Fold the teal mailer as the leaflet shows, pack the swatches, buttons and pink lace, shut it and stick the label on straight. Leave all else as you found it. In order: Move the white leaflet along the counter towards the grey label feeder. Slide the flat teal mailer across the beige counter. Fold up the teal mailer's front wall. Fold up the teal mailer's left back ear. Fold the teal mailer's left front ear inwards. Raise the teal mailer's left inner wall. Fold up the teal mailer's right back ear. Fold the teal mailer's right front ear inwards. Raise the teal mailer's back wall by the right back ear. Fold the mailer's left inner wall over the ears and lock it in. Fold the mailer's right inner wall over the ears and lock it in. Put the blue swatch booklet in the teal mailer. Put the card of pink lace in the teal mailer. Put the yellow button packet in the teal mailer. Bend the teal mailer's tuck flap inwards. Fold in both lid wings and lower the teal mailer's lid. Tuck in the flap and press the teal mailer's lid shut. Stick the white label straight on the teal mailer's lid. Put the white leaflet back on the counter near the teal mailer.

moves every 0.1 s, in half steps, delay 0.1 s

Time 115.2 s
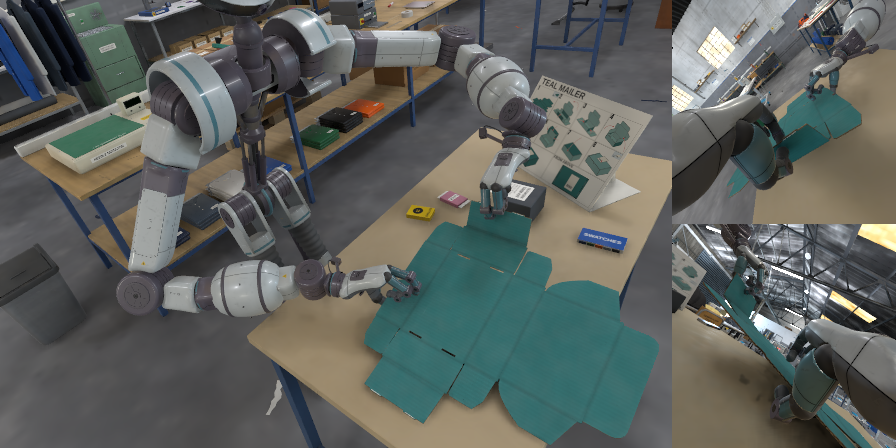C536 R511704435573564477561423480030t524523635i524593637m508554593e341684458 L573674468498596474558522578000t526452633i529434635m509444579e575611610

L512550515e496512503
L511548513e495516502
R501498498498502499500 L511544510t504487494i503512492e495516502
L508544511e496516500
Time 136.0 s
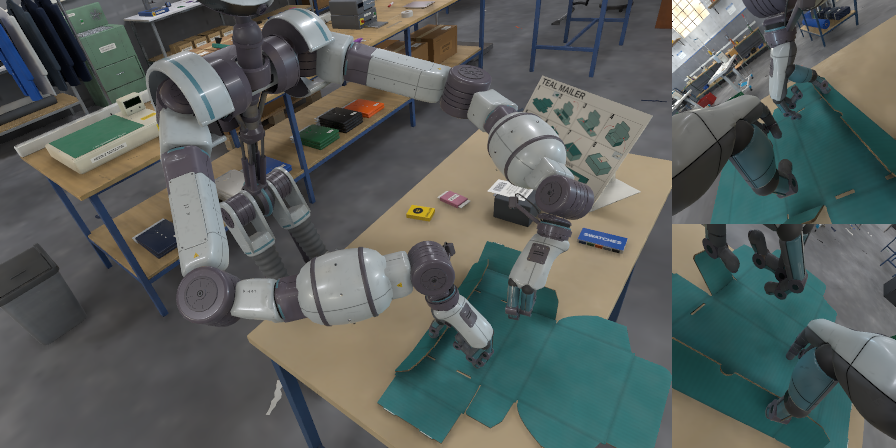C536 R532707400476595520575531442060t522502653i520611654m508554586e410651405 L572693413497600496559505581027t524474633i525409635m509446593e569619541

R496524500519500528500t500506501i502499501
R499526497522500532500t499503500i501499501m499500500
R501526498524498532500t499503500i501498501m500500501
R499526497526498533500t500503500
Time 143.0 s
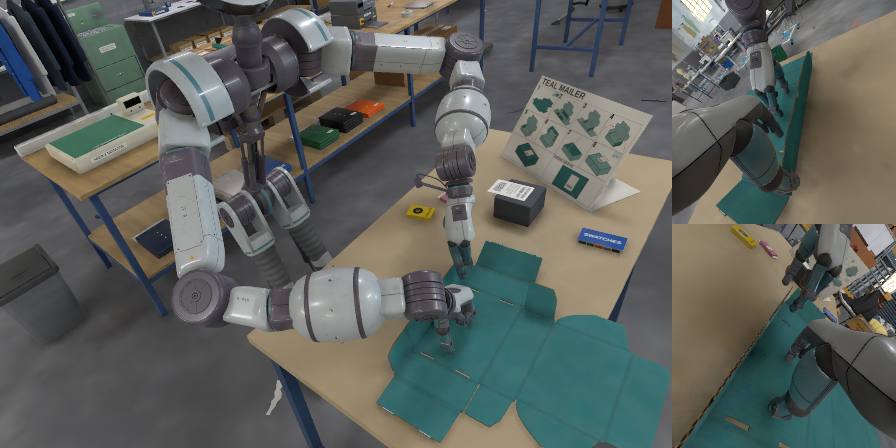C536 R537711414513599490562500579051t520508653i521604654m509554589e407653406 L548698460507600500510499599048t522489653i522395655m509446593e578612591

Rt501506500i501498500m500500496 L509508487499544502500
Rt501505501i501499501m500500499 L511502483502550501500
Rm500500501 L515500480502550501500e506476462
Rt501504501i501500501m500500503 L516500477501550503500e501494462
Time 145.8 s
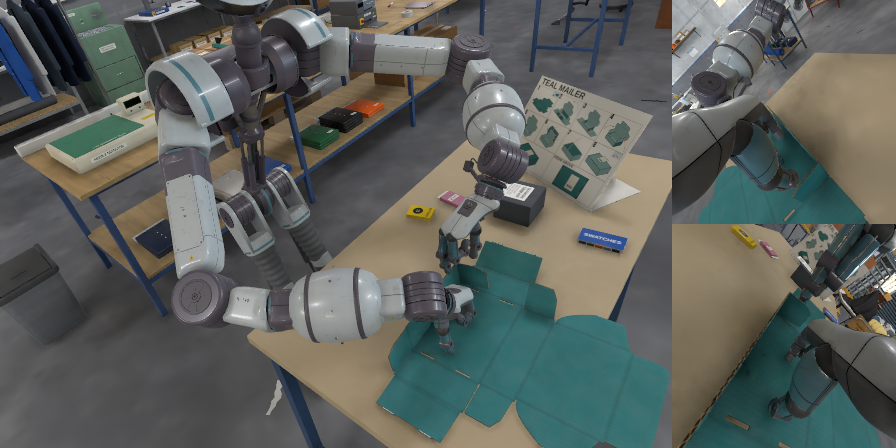C536 R537711414513599490562500579051t520508652i521604654m508554591e407653406 L548684449500599489581506558038t522482653i522403653m509446592e579608571

L589500564493482510500t500501492i500499492e497504597
L586504564493482510500t501497489i501502492e493506593
L587506563491484509500t502496490i502504492e489508587
L583518556491484509500t500496498i500503499m500500499e488514572
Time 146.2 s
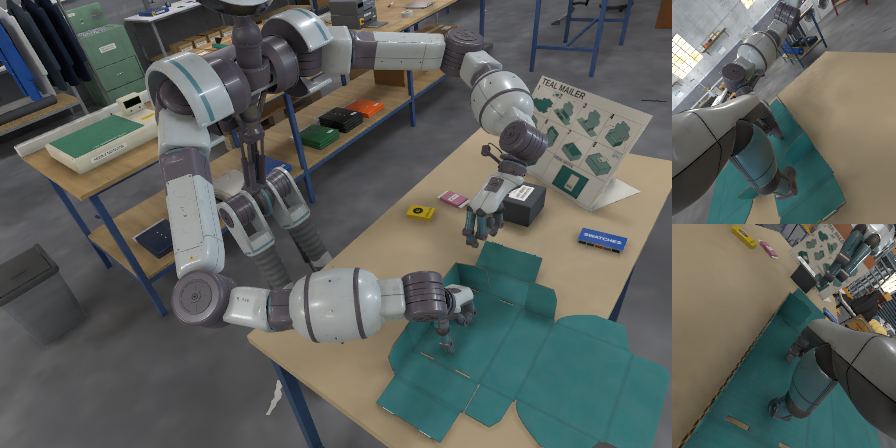C536 R537711414513599490562500579051t521508652i521604654m508554591e407654406 L566683464496598482572516567036t523481642i523404642m509446593e578609593

L574542540488486510500t500499497i500500499m499500500e485526551
L559560521486490509500t501496494i501502495
L546572506487492507500t500498499i500502499m500500499
L536576500490494506500t500501500i500499499m501500500
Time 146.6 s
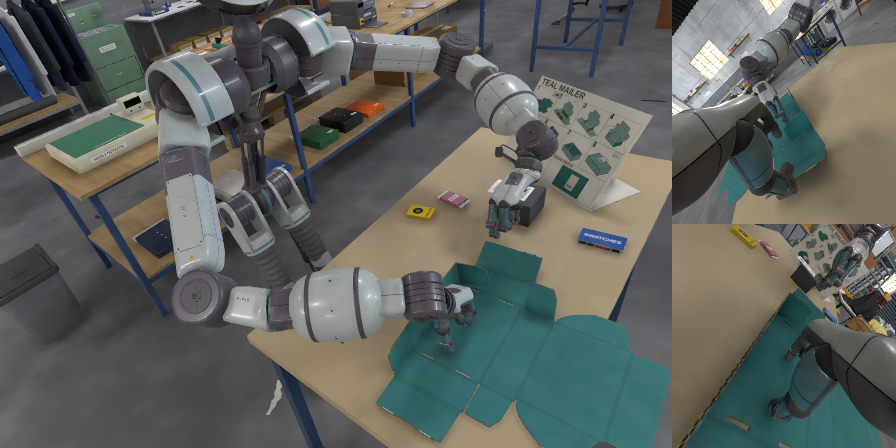C536 R537711414513599490562500579051t520508652i521604654m508554591e407653406 L580691473491595472565527571030t524476636i524407637m508446593e575615605

L530568498491496504500t500499498i500502498
L524550497492496503500t500498499i500503498m500500499e491528495
L512528495t500501499i500499499m500500501
L505512494500500500500t500499498i500500499
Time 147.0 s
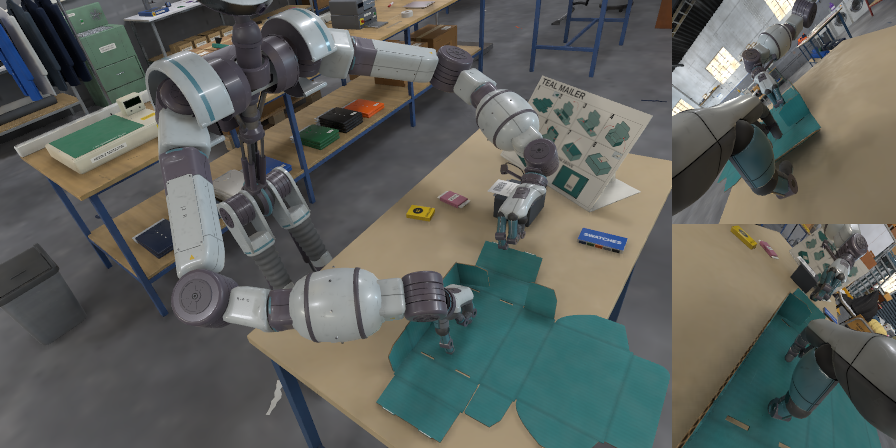C536 R537711414513599490562500579051t521508652i521604654m508554591e407653406 L585703473489593465561534571028t523476636i524409636m509446592e572624604

Lt501496499i501503499m500500499
Lt500500499i500500499m499500500
Lt500501500i500501499
Lt500501499i500499500m500500501
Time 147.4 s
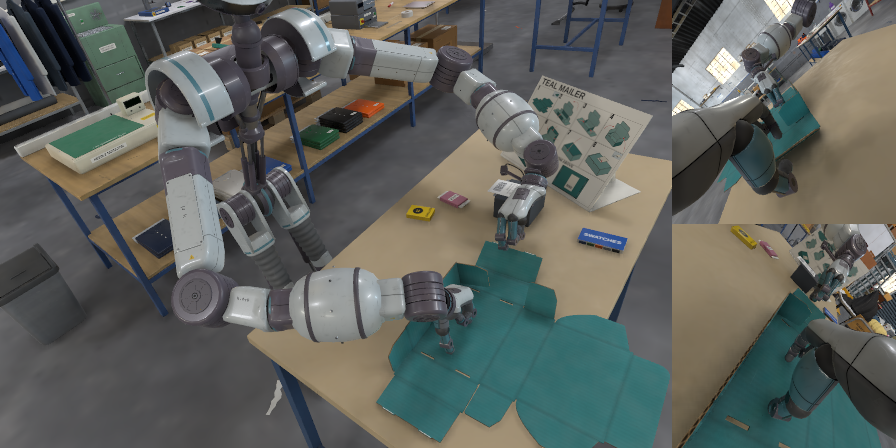C536 R537711414513599490562500579051t521508652i521604654m508554591e407653406 L584703473489593465562534571027t524474634i525409635m508446592e572624604

L505510496
L505512496
hold
L505506496
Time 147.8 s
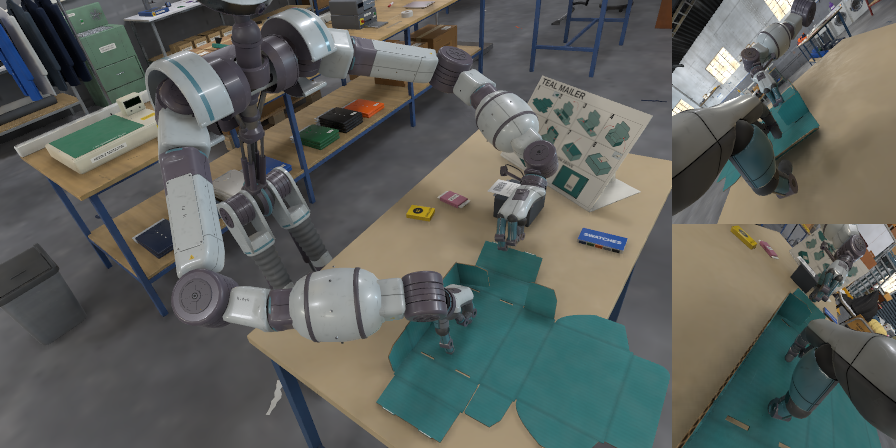C536 R537711414513599490562500579051t521508652i521604654m508554591e407653406 L584703473489593465562534571027t524475633i525409635m508446593e572625604

hold
hold
L494514481498500504500t500499500i500501500
L484520469495500506500t500498500i500502500
L482524468491500509500t500498499i500502499m500500499
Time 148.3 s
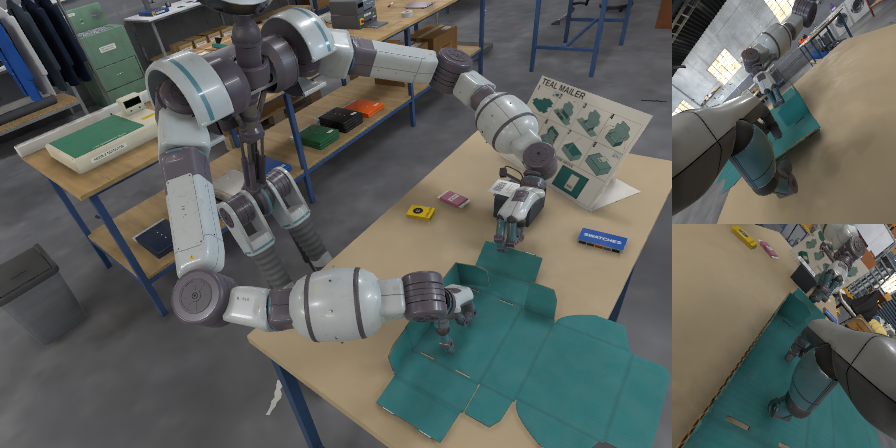C536 R537711414513599490562500579051t520508652i521604654m508554591e407653406 L583704471488592464561536570027t524474633i525410635m508446593e572626604

L489522474491500509500t500499500i500501500m500499500
L496518482493500505500t500499500i500501500m500499500
L503510490t501496499i501504499m500500498
L503506495499500502500t500498500i500503500m500501500
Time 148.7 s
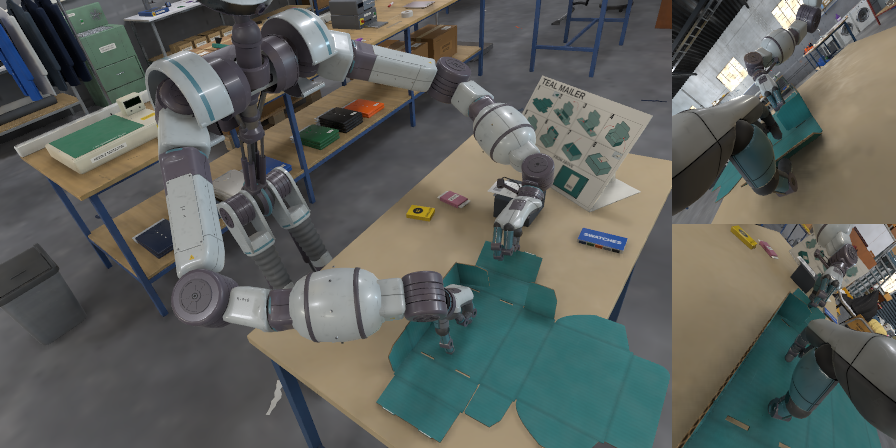C536 R537711414513599490562500579051t521508652i521604654m508554591e407653406 L580707467484589458560542568024t524473633i525411635m508445593e570632601

L503506495t500496500i500505500
Lm500500501
L504504493503500499500t500497500i501504500
L504502493504500497500t500497500i500503500
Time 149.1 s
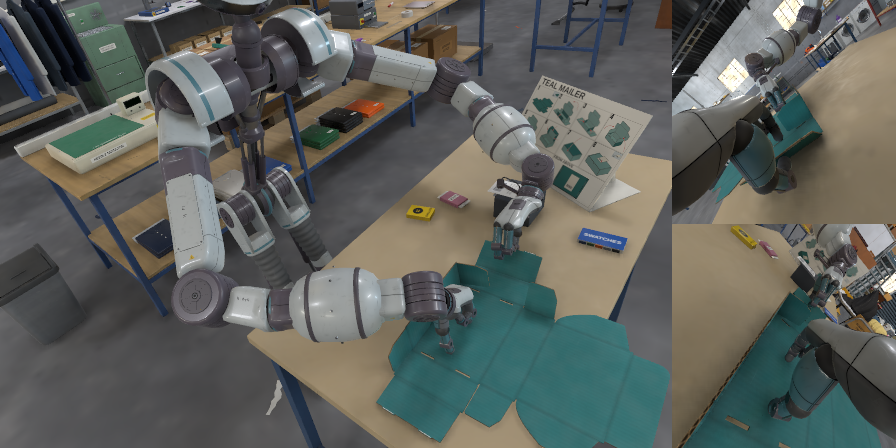C536 R537711414513599490562500579051t521508652i521604654m508554591e407653406 L579706467484589458560542568017t524468633i526417635m508446593e570632601

L505500491505500498500t500501500i500501500
L503500490505500498500t500497498i500504498m500500498e509482496
L503500490506500496500t500495498i501506498m500501496
L502502492506498496500t501491497i502509497
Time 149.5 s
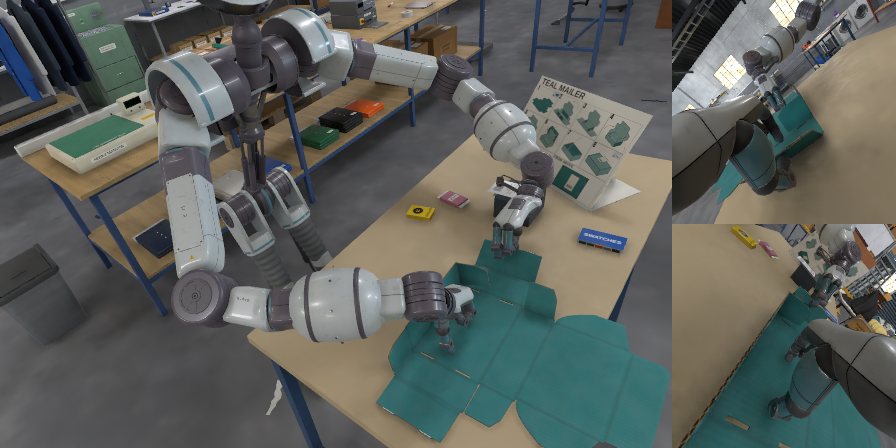C536 R537711414513599490562500579051t520508652i521604654m508554591e407653406 L579705466486591461561539569013t524467632i526420634m509446591e571630600

L502500492506498496500i501506498m500500496
L502502492510498494500t501495498i501504498m500500496
L501502489511498492500t500498500i500500499m500500496
L499502488511500492500t500499500i500501500m500500496
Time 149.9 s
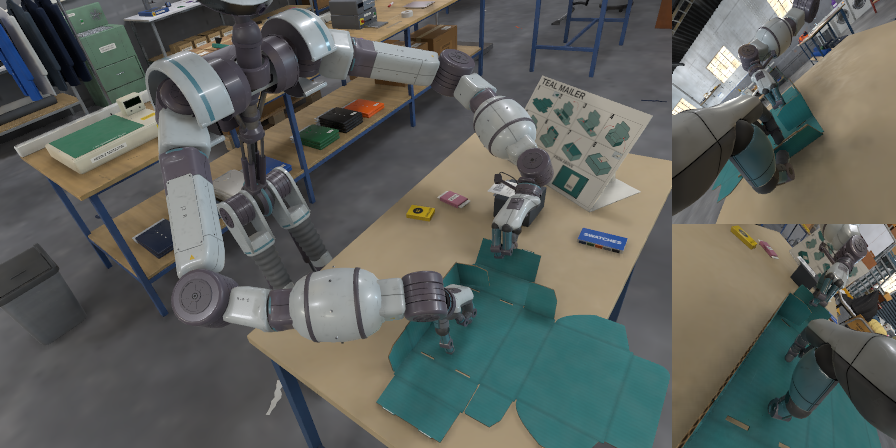C536 R537711414513599490562500579051t521508652i521604654m508554591e407653406 L579704465491593466561532572002t525459630i528428631m509446586e572626600

L501502489511498492500i500499501m500500496
L500500487510498494500t500499499i500501500m500500496
L500498487509498496500t500498499m500500496
Lt500492498i501510498m500499497
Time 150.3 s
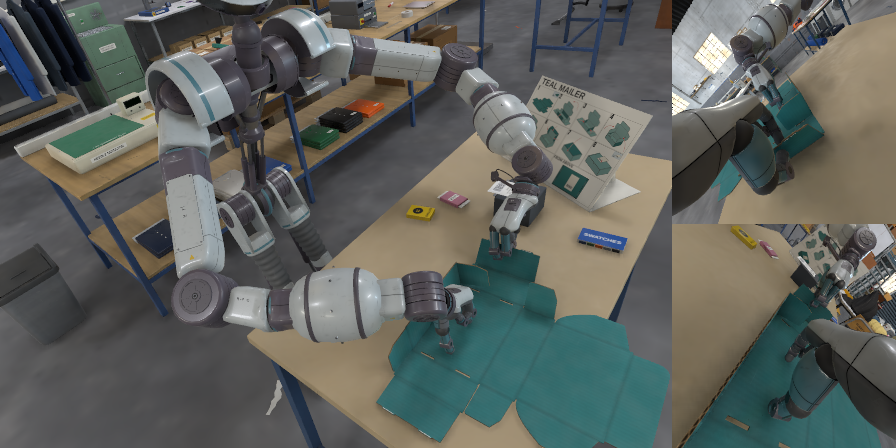C536 R537711414513599490562500579051t520508652i521604654m508554591e407653406 L578703464496596472562524575002t525459630i528428631m509446581e574621598

L504504493t500490498m500498498
Lt500490498i501508499
Lt501491498i501507498
Lt501490497i501508497
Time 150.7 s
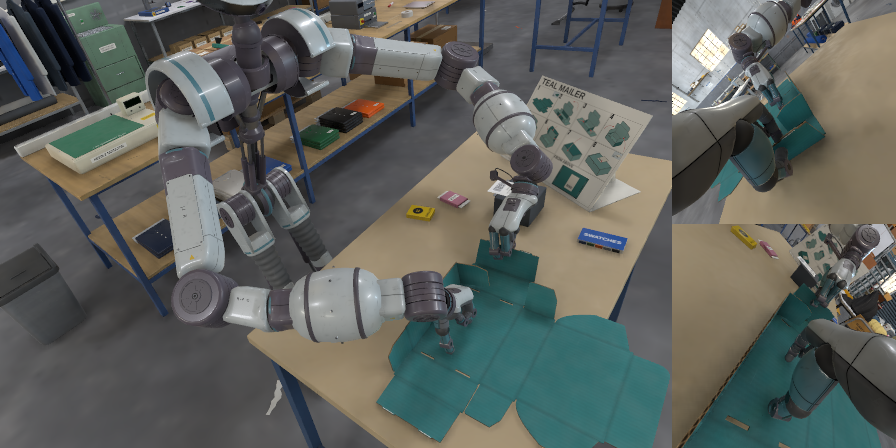C536 R537711414513599490562500579051t520508652i521604654m508554591e407653406 L578703464497596473562523575000t525453630i528433632m509444578e575620597

Lt501490496i502509496
Lt501489495i502510495
Li502511495
Lt501489495
hold
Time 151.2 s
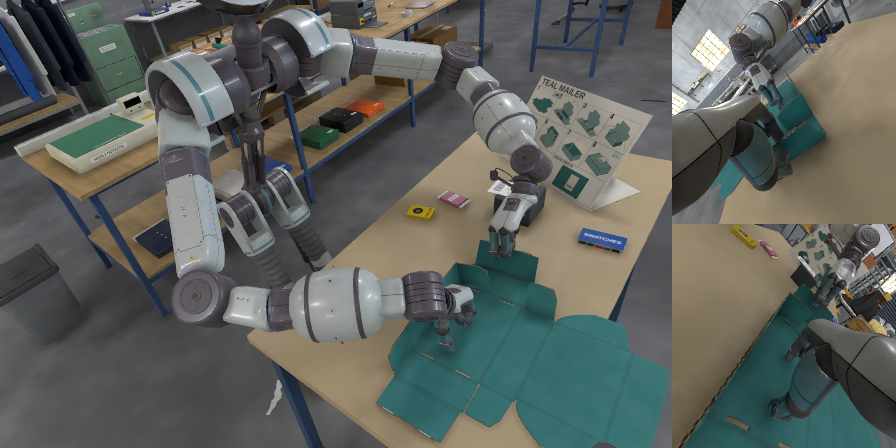C536 R537711414513599490562500579051t520508652i521604654m508554591e407653406 L577703464497596473562523575000t525453632i528434634m509444578e575620597

hold
L502502487510500494500
L495494479517498489500
L488484471524496483500e521436455
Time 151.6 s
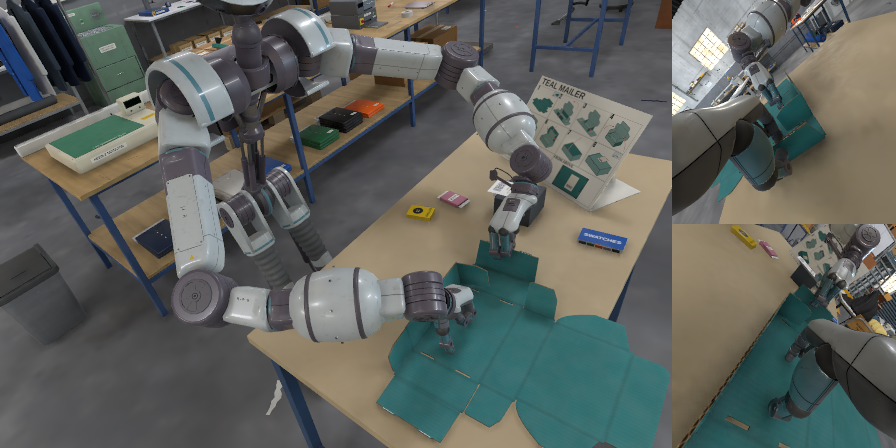C536 R537711414513599490562500579051t520508652i521604654m508554591e407653406 L577703463499597476562520576000t525453632i528434634m509444578e575619596

L485482468529496479500e522424439
L483480467530496477500e518426430
L483480467531494480500e514432424
L483480464531494480500
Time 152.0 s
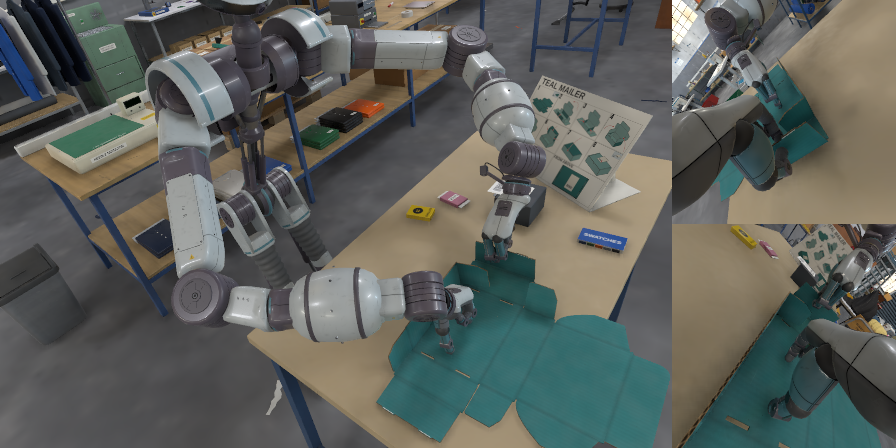C536 R537711414513599490562500579051t520508652i521604654m508554591e407653406 L574698459514599494561496579000t524453632i528434634m509444578e579604584

L481480463529496479500
L480476460526496480500
L479478458525496481500
L479482458522498484500
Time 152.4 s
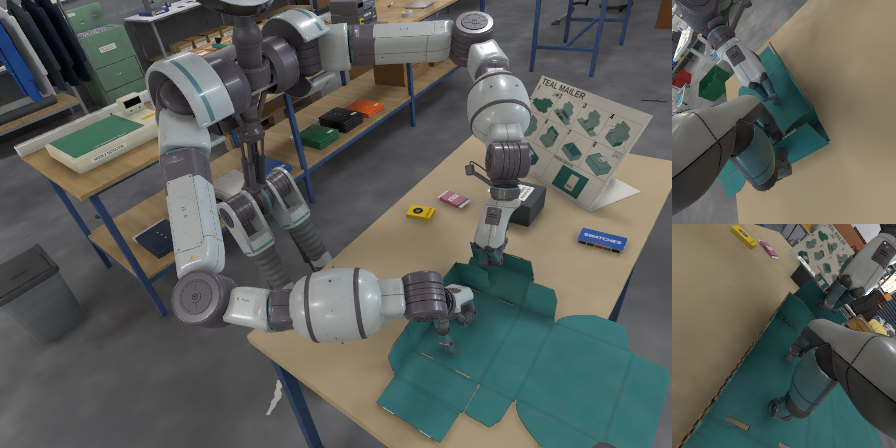C536 R537711414513599490562500579051t520508652i521604654m508554591e407654406 L569691453530594517554469578000t524453632i528434634m509444578e580591563

L478484455517498489500e485468420
L478490455514498489500
L476492454513498493500t502487494i502512493
L476500454509498496500
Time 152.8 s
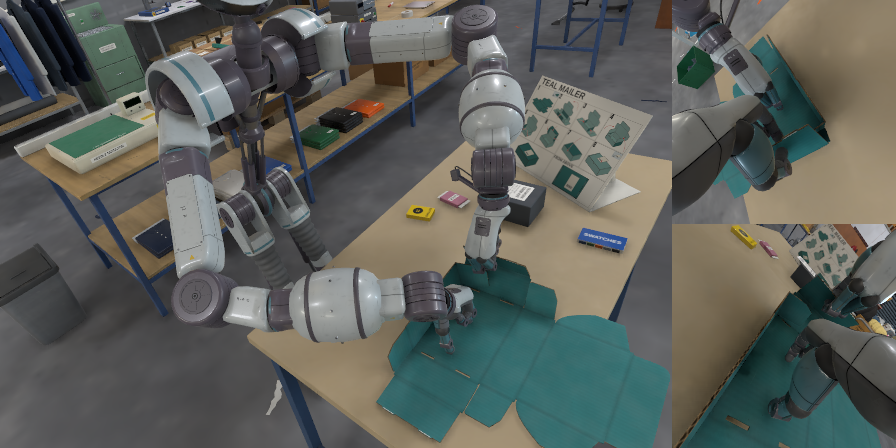C536 R537711414513599490562500579051t521508652i521604654m508554591e407653406 L564687446538589527550456575000t524453632i528434634m509444578e577586551

L478502460506500496500t501491496i501509495
L492504476503500499500t500497499i498504498
L505504494499500502500t499500500i497500500
L513504505498500504500t499501500i499499500
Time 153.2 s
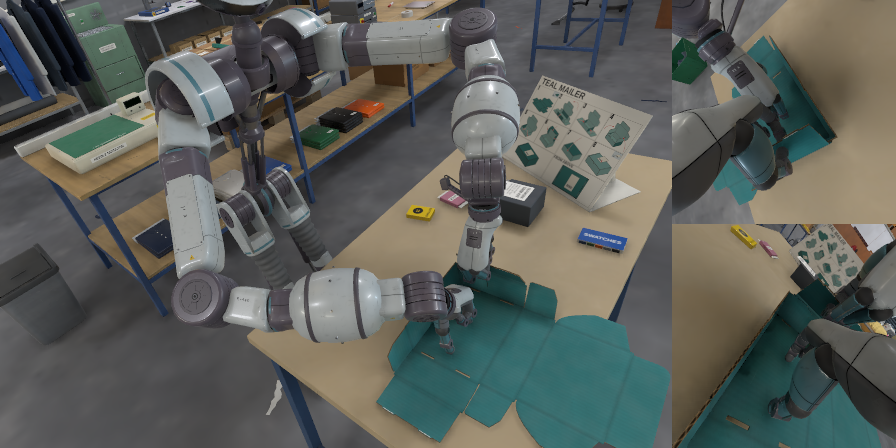C536 R537711413513599490562500579051t520508652i521604654m508554591e407653406 L559686440540586532547451573000t525453633i530435635m509444578e574586541

L517504506497502505500t500499499i500500499
L518504509495502504500t500499499i500500499e508498524
L519504512495500504500t500500499i500499499
L516502508495500504500t500505499i499495499
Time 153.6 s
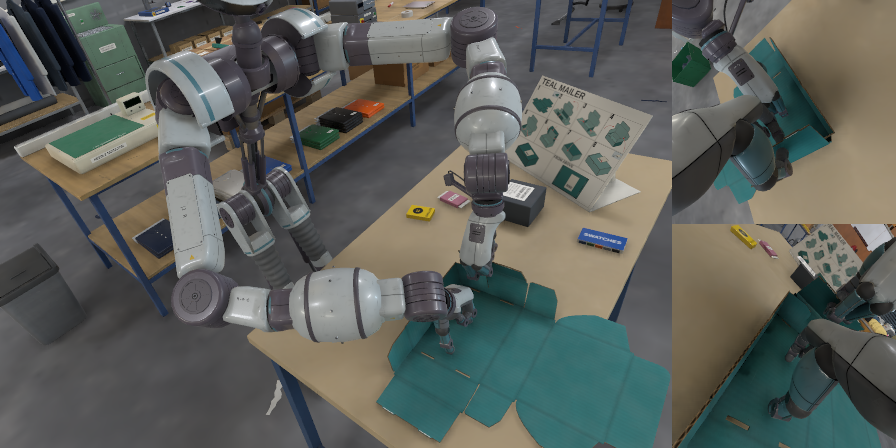C536 R537711414513599490562500579051t520508652i521604654m508554591e407653406 L562685443538588528549455574000t525454633i529433635m509444578e576585548

L514496507495502506500t500503500i499496500m500501503
L512480506489502512500t499505500i498494501
L513466505483502516500t499504500i499497501m500501505
L513464505483504516500t499506500i499494500m500500507
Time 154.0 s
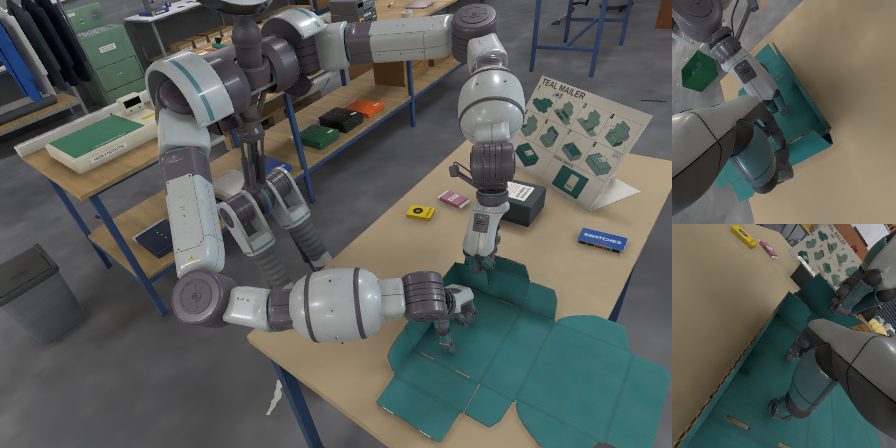C536 R537711413513599490562500579051t520508652i521604654m508554591e407653406 L563681445533592521552464577002t524459632i527427635m509445581e579586558

L513472502487504511500t500507501i499492500m500500508e508498545
L508488497492500507500t500509502i498490500m500500507
L505502494498500504500t501507501i499492501m500500505
Lt500504500i499495500m500500503
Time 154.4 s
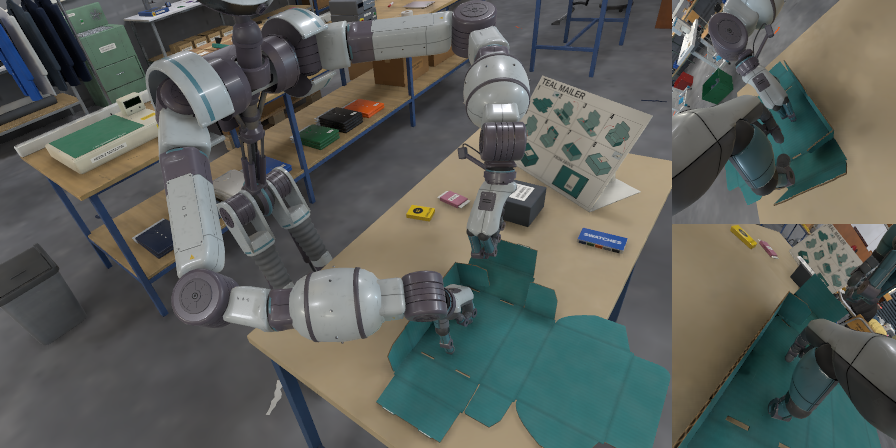C536 R537711414513599490562500579051t520508652i521604654m508554591e407654406 L564675446527596512556474579014t524466633i526419635m509446589e580586564

Lm500500502
R497548496 Li500499500
R500528496
R499504493t501503501i501501501m500500501 L505506491499500502500t501502500i500498500
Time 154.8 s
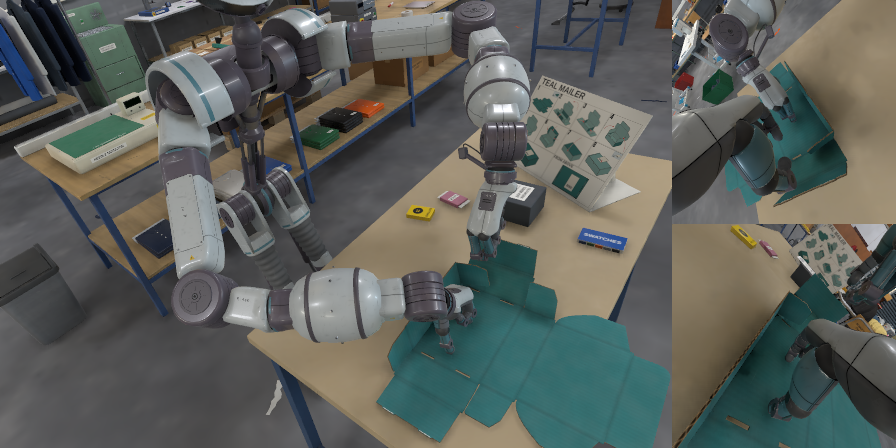C536 R537711414513599490562500579051t520508652i520604654m508554591e406654406 L564675446527596512556474579020t524470633i525414635m509446593e580586564

R503472481i501500500 L498512479492502503500t500505500i499495500
R504446466504500502500t501502499i501497498m500500502 L487518464483502502500t500501500i500498500
R504450439508500506500t500505495i500496495 L477528452475504505500t500503500i500497500
R505478417512500508500t500505499i500497500 L471540442470506507500e495550493
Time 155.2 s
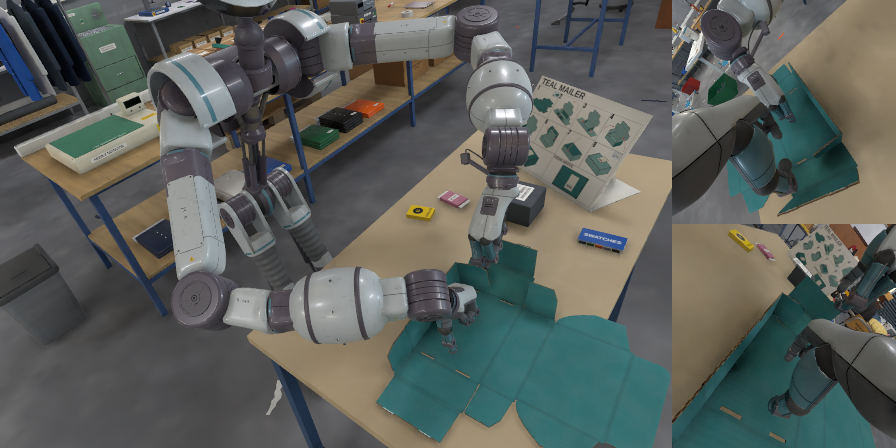C536 R537703408512599492562499579046t521512652i522603653m508554592e409649403 L563678439525597503557482580024t524473633i525411635m509446593e580591563

R508492405512502508500t501514499i501488502m500500497 L469564437472506506500t500505503i499495503e490558479
R508494401509502509500t500499499i500498495m500501500 L469578437479504505500t496507509i498495507e487562469
R507496403509502509500t501500492i501499491m500500501 L467588450487502503500t496509514i497490514e484560460
R506502406510502507500t502501485i501503490 L470590462t498509514i498493515e483554458
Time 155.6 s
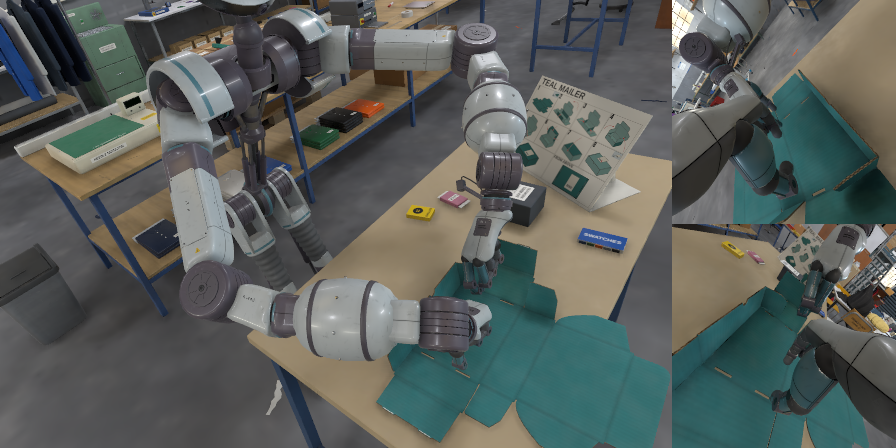C536 R538700390507600499562497578033t522521651i522594653m508554591e417644402 L557688427521597487561498579032t523478637i524406639m509446593e578600559

R503516411506502505500t501503490i501499492 L480578478t502509511i499495510e483544467
R501534420503500504500t501504491i501497492 L489566490i500496505e486538479
R500538439t501504495i502496493 L496558495i499496501e489534487
R497534462t500502499i500498500 L497560501499500502500t501501500e491534491
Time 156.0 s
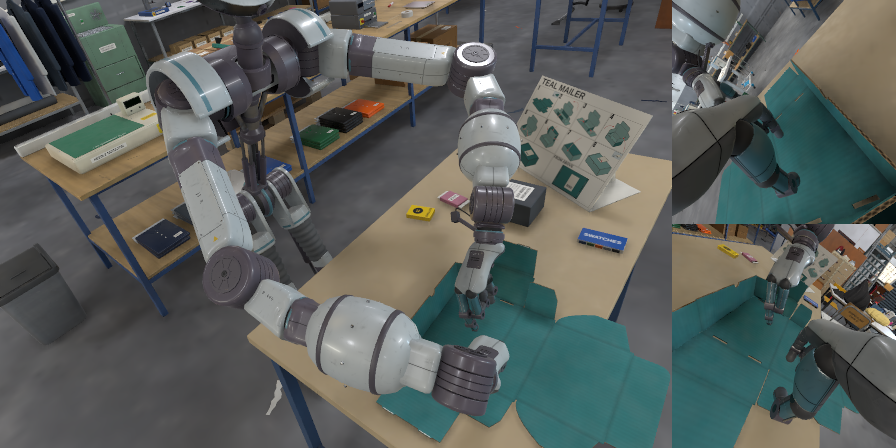C536 R539702371503600506563493578032t524522637i523595640m508554593e432637403 L552703421521597485561499579048t523489653i522397654m509446593e575609551

R498522481t500506499i500494500m500500497 L497552501t501501500i500499500
Rt500498500i500499498m500501500 L499544502t498501500
Rt500499500i500502500 L500544504
Rt500502500i500498499m500500499
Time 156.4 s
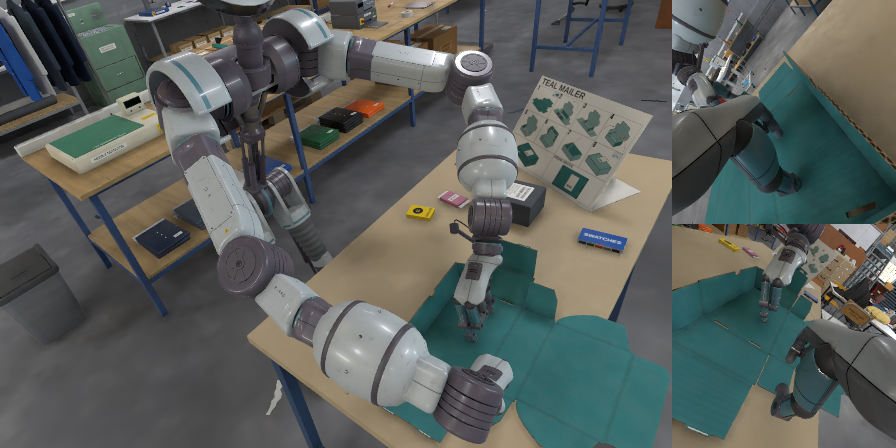C536 R538705366503600505563494578025t524527635i524590637m508554592e438634405 L552710420521596484561500580052t522492653i521395654m509446593e573613549

Rt500501499i500500499m500500501 Li502498501
Rt500500498 Lt500497501
Ri500501499m500500501
hold
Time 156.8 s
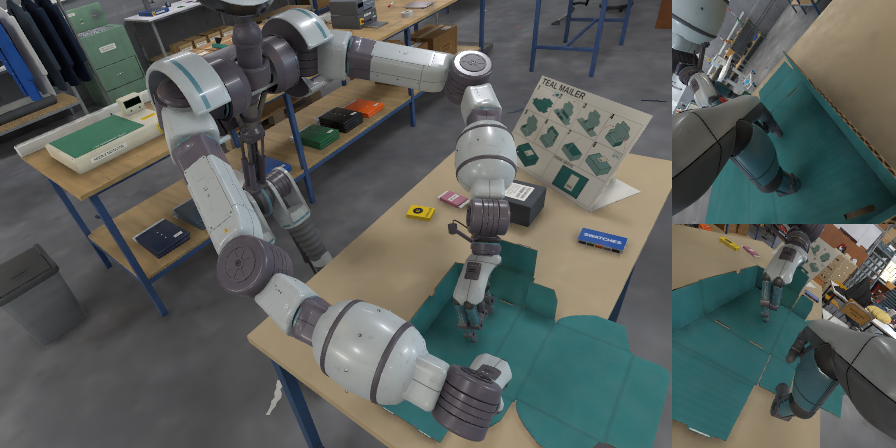C536 R538706366502600505563495578026t524526634i525591635m508555593e437635405 L551710420521596484560500580052t521492653i520395654m509446593e573613549

R504504493 Li503497500
R507508490 Lt500497500
R508508488
Lt501496500i504496501
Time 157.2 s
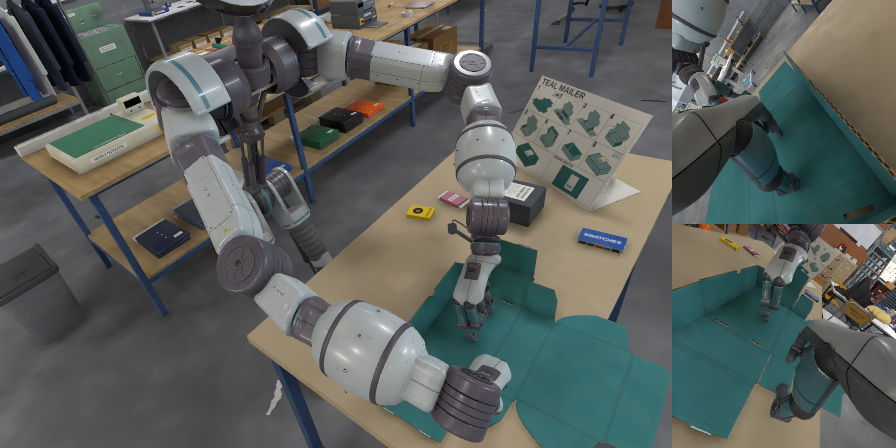C536 R538707365503600505563495578027t524525633i525591635m508555593e439635405 L551710420522596485560500580052t521492653i520395654m509446593e573613549

hold
Lt501496500
hold
R504516497 Li504497501
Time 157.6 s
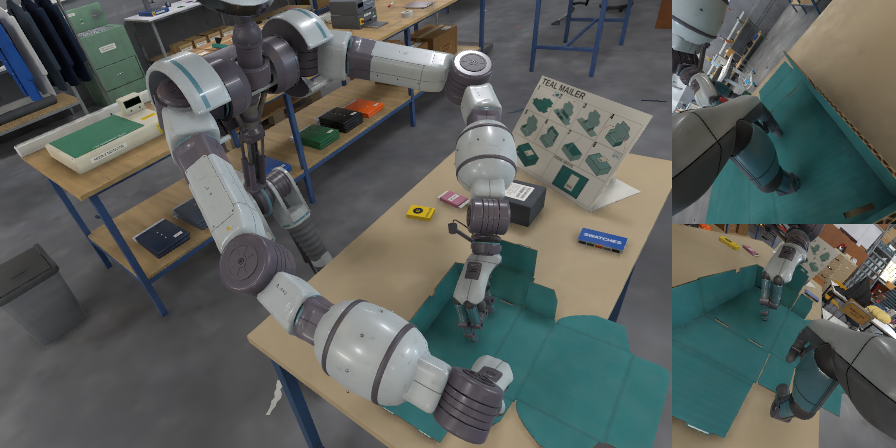C536 R538707365502600505563495578027t524525633i525591635m508555593e439635405 L552710420521596484560500580051t521491653i521394654m509446593e574613550

R501534498500502500500 Lt501496501
R501548498
R504548497
R507544499 Lt500495501
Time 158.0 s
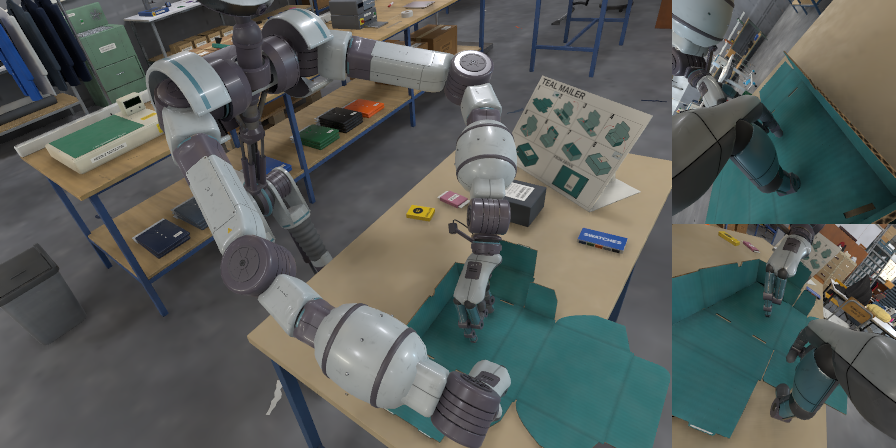C536 R537712366503600504563495577027t524525633i525591635m508555593e439637406 L552710420521596484560500580051t521491653i521394655m509446593e574614550

R510536503 Li504496500
R514524507
R516522513 Li504496500
R519514516i499504502
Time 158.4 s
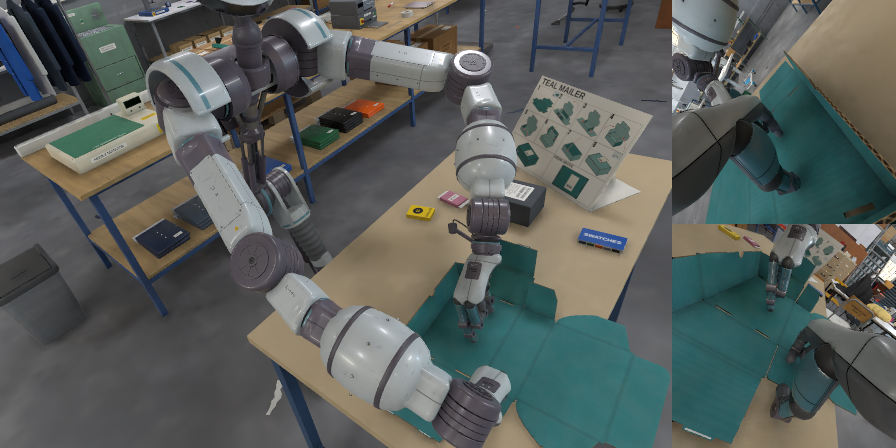C536 R539717367503600504564495577026t524525633i525588633m508555593e443637409 L552710420522596484559500580051t521491654i521394655m509446593e573613549

R519502516
R519492516t501503500i499504502
R520480517i500501501e490494493 Lt500494500i504495501
R522470518t502507497i500499500e491490491 L503544504t500493500
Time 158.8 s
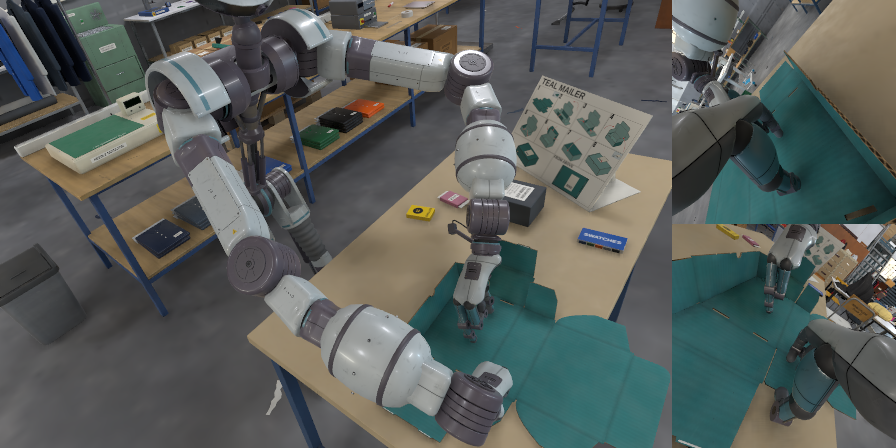C536 R540716368502600504564496577033t523520636i524592636m508555593e441638408 L551710420522596484559500581052t521492654i521395654m509446593e574613549

R525466522t502509495 Li504494501
R525478526t501510494i500499499
R528482528t502511493 Lt500492499
R525494526t503512493 Lt499492499
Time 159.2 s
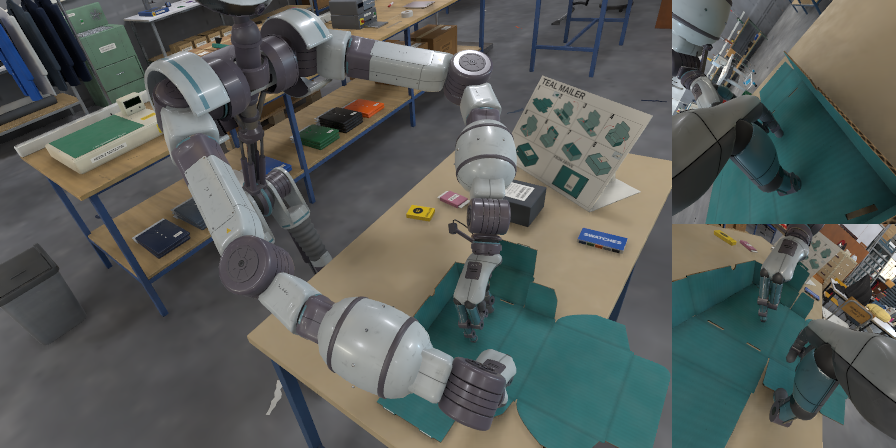C536 R541708370502600503564496577033t524519636i525591636m508555593e438636406 L552710420521596484559500580052t522492653i522395655m509446593e573613550

R520508522t502512494 Li503493500
Rt502510496 Lt499491500
Rt502507497 Li504493500
Rt502505499 Lt500492501i504494500
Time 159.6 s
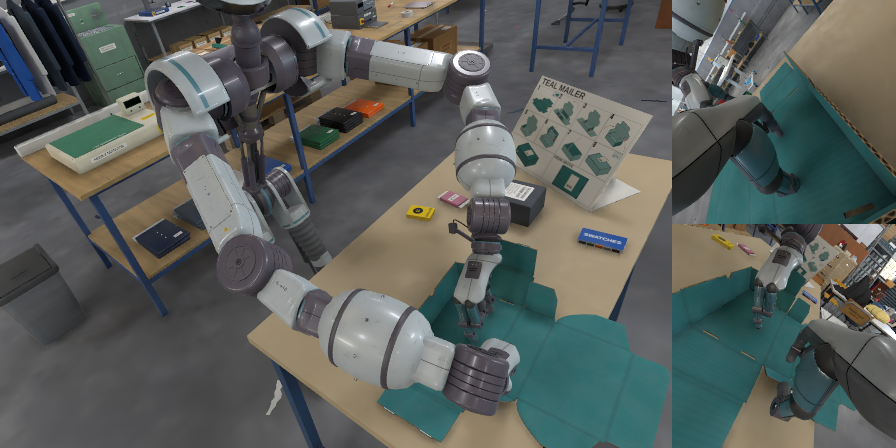C536 R543703372503600503564496577024t524529629i525591635m508555593e438635405 L552710421521596484559501581052t521491652i521393655m509446593e573614550

Rt502503501
Rt502500503 Lt500492501
R513528509t501498505 L503540499
R512526508t501497506e497520496 L504538497e501522498
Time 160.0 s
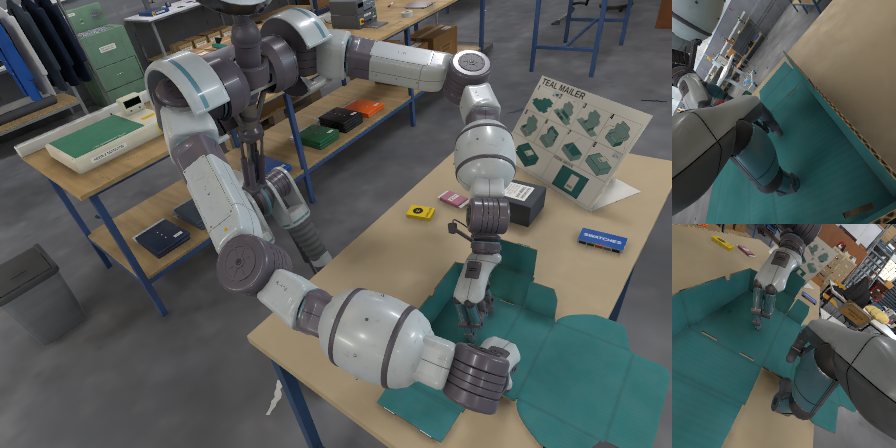C536 R543703372503600503564496577020t524533626i525591635m508555593e438635405 L552710421522596484559500581052t521491653i521393654m509446593e573614550

Rt501495507e490534488 Le509530500
Rt501494508e486544484 L503538499t500492501i504496500e513536505
R512530508t501493508e486546484 Le513540505
R512532508t501494507e489544486 L503540499e512540504
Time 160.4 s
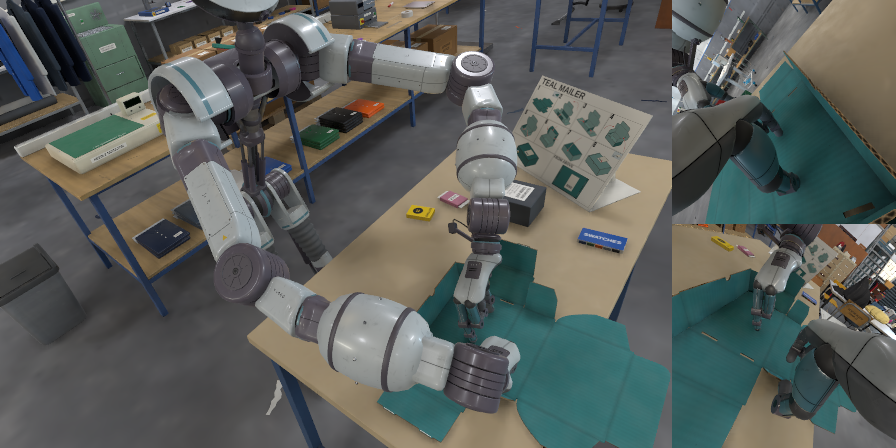C536 R543703372503600503564496577023t524529629i525591635m508555593e435640402 L552710421522596484559500581052t521491653i521392654m509446593e576615550

R514530512t502496506e494540490 L503542499i504496501e510540503
R515526514t502500503e498532495 L502544501e504536500
R515520514504498500500t502505500e504520502 Lt501490500e498528499
Rt502510497
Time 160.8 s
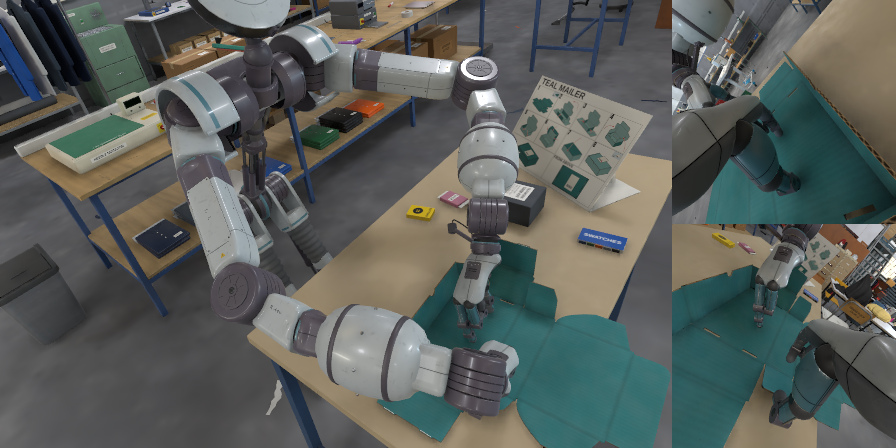C536 R543705371502600503564497577037t523516639i525591635m508555593e432647399 L552710420522596484559500580052t521492653i522393654m509446593e579619552

Rt502512495
R511518513t502514494 Li503497500
Rt503514494
Rt504514494
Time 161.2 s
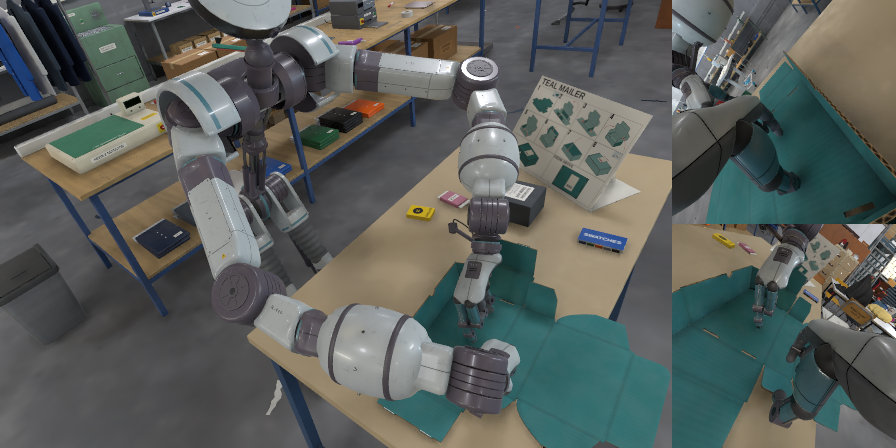C536 R543704371502600502564497577033t524519637i525591635m508555593e433647398 L552710421522596484559500580052t522491653i522392655m509446593e579619552

R513526514t504512494 L502544501i502498501
Rt504511495 Lt500490500
R503532504507500499500t504510497
R486538484511500497500
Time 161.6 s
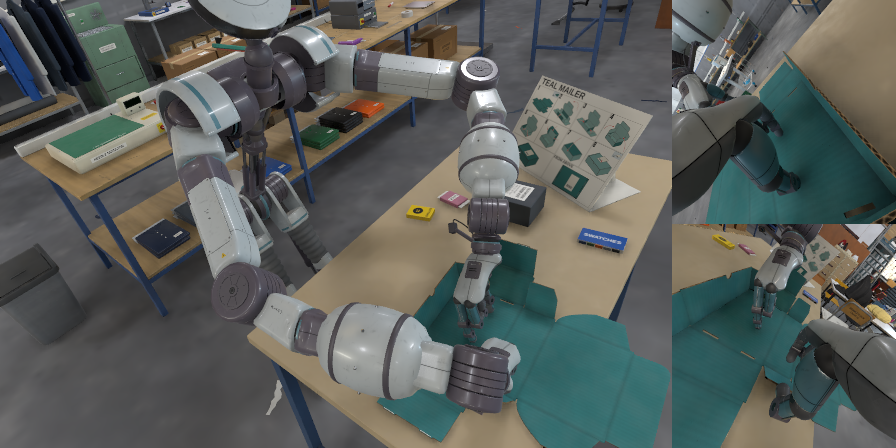C536 R543703371502600503564496577025t525528629i525591635m508555593e433646398 L552710421521596484560500580052t521491653i522392655m509446593e579620552

R477550470513500493500t503505501 Lt501494500i501501500
R478560468515500488500t502504502 Lt501493500i501506500m500500497
R489558481515500488500t500503502 Lt501490500i501510500m500501496
R504548497514500491500t499501502 Lt501491500i501509500
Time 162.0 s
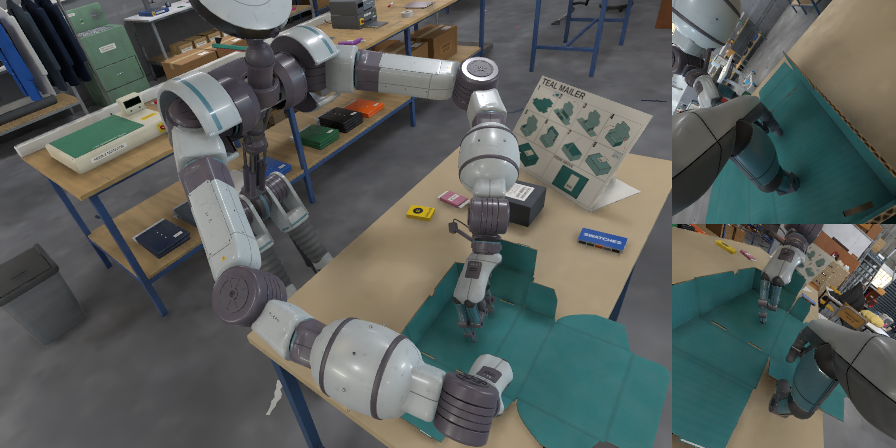C536 R538711366509599512563485576021t527531630i525591635m508555593e432650400 L552710421521596484560500580052t521491653i521393655m509446591e579620552

R519528516t499499502 Lt501492500i501506500m500500496
R528510528503500499500t498500501 Lt501493500i501504500m500500496
R535492536499500502500t499502500 Lt501494501m500500496
R537474542495500504500e497496496 Lt501494501i501500501m500499497
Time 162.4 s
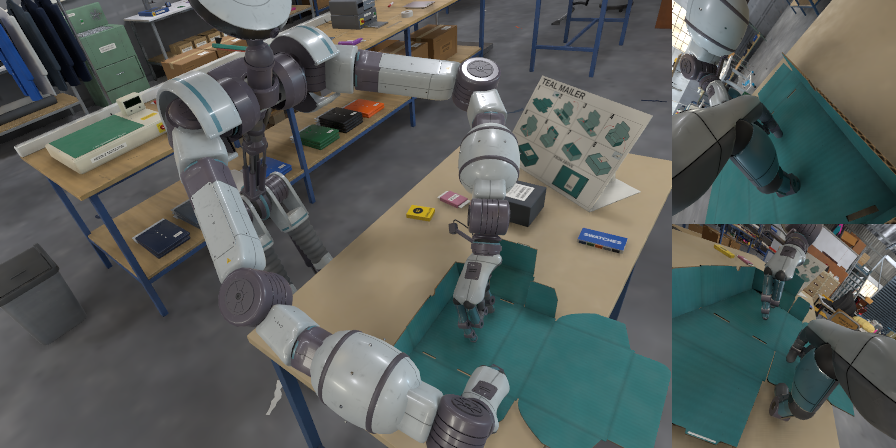C536 R540714369512598516563480575028t524524635i525591635m508555593e434652402 L552710420521596484560500580051t520494653i521398654m509446586e579620552

R541464551495500506500e498492495 Lt501494501i501496501m500499500
R549466559494498508500t503508496e507492499 Lm500500502
R555484569493498510500t504509495 Lt501493500i500489501m500500504
R562508577494498508500t506509495 Lt501491500i500488501
